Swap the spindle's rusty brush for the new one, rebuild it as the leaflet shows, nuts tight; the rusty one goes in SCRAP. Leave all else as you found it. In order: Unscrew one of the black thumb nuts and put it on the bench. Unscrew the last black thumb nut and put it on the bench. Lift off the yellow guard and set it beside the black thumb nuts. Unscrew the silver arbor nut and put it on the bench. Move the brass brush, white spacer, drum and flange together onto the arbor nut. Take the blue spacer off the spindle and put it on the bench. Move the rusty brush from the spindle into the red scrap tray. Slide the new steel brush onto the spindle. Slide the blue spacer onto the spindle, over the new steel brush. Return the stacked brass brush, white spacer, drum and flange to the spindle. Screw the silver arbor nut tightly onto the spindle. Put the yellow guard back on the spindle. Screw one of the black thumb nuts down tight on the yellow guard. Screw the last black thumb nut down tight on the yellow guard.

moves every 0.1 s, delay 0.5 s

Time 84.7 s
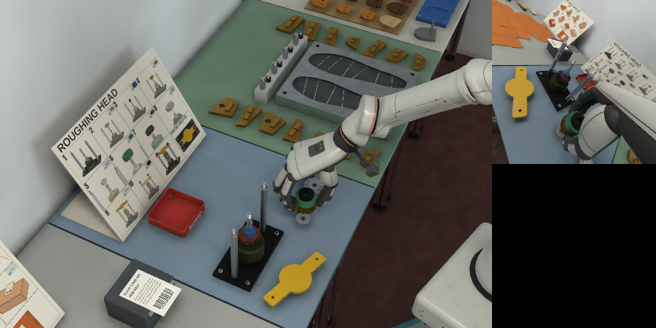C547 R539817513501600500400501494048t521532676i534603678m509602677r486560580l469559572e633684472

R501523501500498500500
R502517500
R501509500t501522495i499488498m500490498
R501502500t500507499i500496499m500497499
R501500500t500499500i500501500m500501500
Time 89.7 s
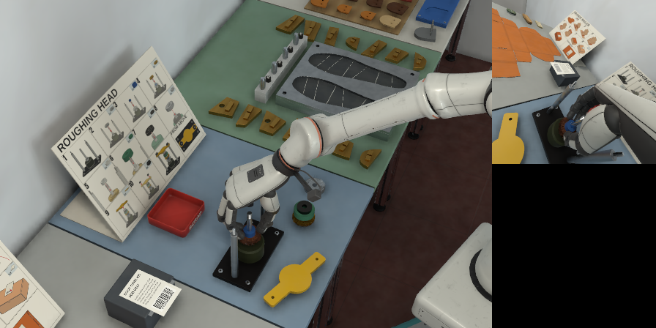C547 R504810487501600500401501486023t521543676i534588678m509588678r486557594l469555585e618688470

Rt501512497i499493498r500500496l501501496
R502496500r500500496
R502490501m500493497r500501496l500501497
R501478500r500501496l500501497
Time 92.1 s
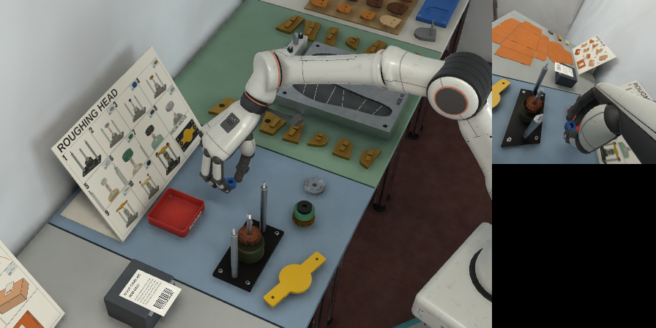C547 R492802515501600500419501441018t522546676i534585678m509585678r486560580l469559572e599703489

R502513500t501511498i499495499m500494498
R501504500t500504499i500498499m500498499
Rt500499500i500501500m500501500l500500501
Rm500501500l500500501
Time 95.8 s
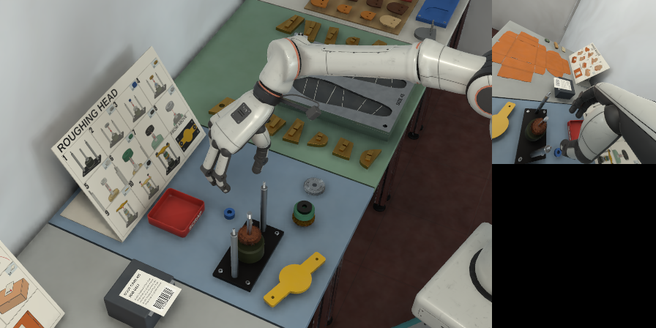C547 R499780498501600500413501451065t521523676i534610678m509610678r486557593l470556584e616690476

R501541500
R501539500
R501531501
R502521501
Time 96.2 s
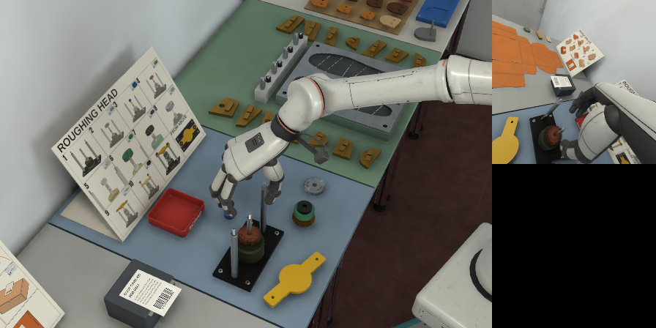C547 R504789487501600500403501475066t521523676i534610678m509610678r486557593l470556584e625686469

R502510500t500505500i500496500m500495500
R501503500t500510500i500490500m500490500
R501500500t500512500i500488500m500488500
Rt500501500i499498500m501500500
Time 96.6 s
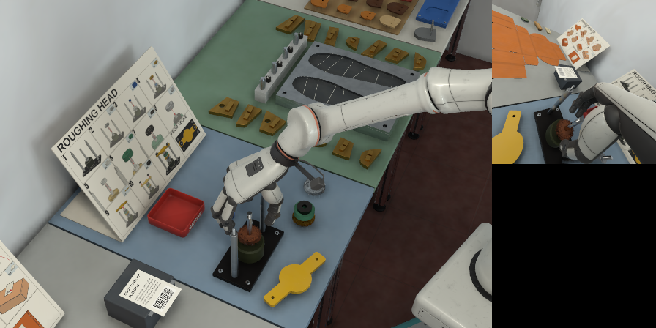C547 R504807487502600500403501476066t521523676i534610678m509610678r486557593l470556584e618688471

Rt500500499m500500499r500500499l500500499
Rt500506499i499498499m500498498r500500496l500500496
Rt501511498i499495499m500495498l501501496
Rr500500496l501501496
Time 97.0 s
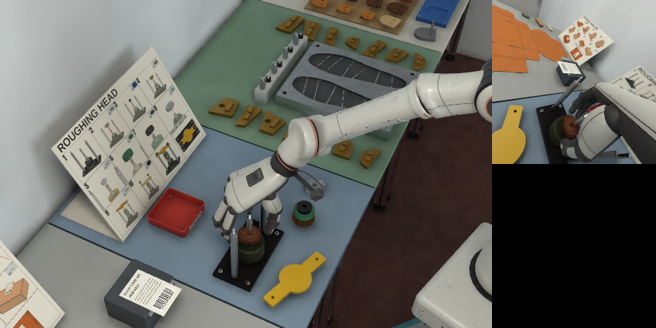C547 R505814487501600500403501476057t522527676i534606678m509605678r486557593l470556584e615690472

Rt501511499i499492499m500492499r500500496l501501497
Rr500500496l501501497
Rr500501496l500501497
Rt501511498r500501496l500501497
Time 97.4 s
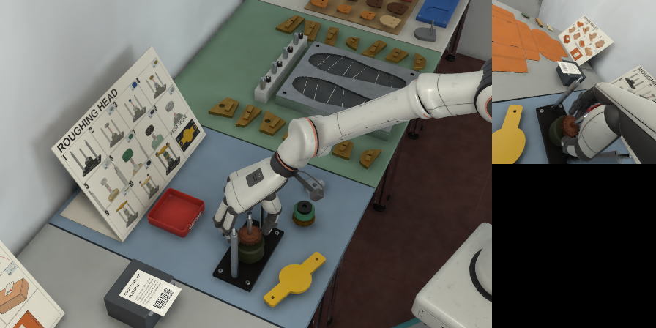C547 R505814487501600500403501476052t521531676i534605678m509604678r486557592l470556583e615690472

Rr499501496l500501497
hold
Rr499501497l500501497
hold
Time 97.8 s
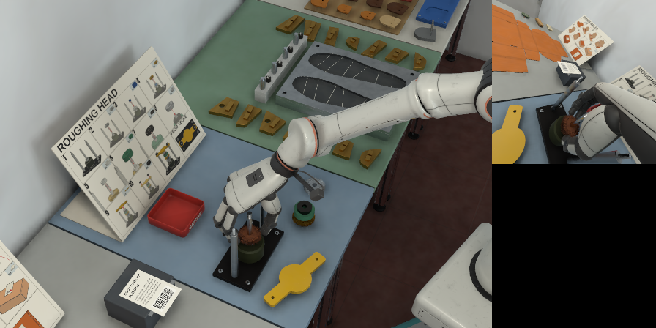C547 R504814487501600500403501476050t522532676i533604678m509603678r486557587l470557578e615690472

R502497500
R502491500t500511498r500502499
R502482500
R502470500
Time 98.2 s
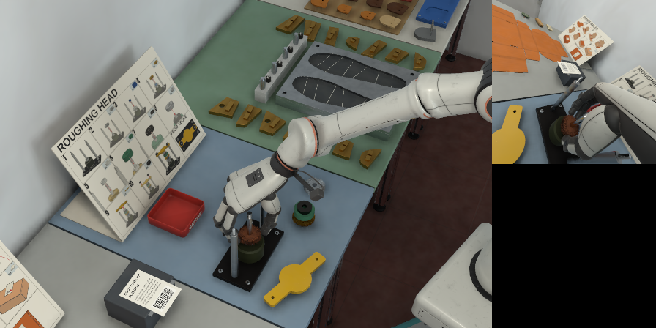C547 R504814487501600500403501476050t522532676i533604678m509602678r486558582l469559575e615690472

R501462500
R501459500
R501462501
R500468501
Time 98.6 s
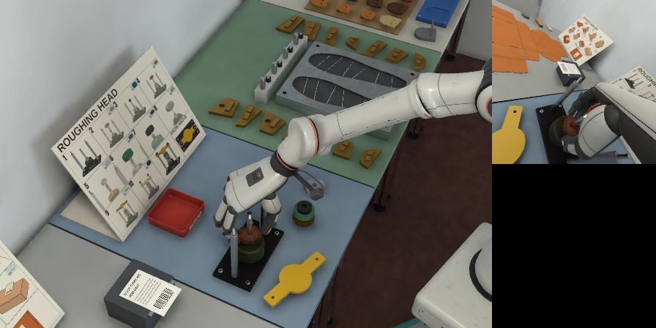C547 R505812487501600500403501476050t521532676i533604678m509603678r486559580l469559573e616689472

R494475505500499500500
R481480514
R469487523500499500500
R461492528500498500500
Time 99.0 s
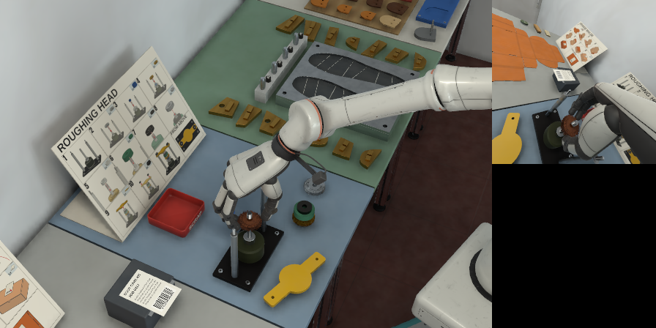C547 R504798487500600500403501476050t521532676i533604678m509603678r486560580l469559572e622687469

R458496530
R455499532500499501500
R456504532500499501500
R459513530500498501500
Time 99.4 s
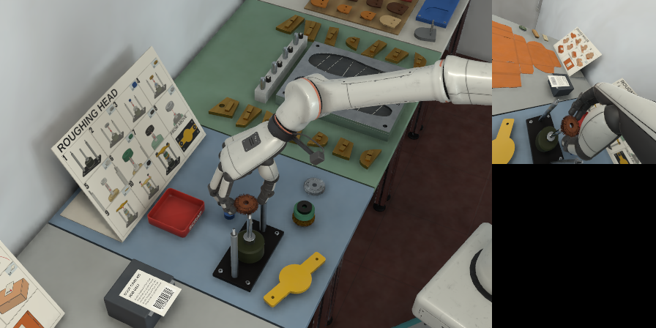C547 R500787490500600500403500475050t521531676i533603678m509602678r486560580l469559572e622687470

R464524526
R470536521501499502500t502512498r500502499
R478544515501499503500
R486548510500499503500
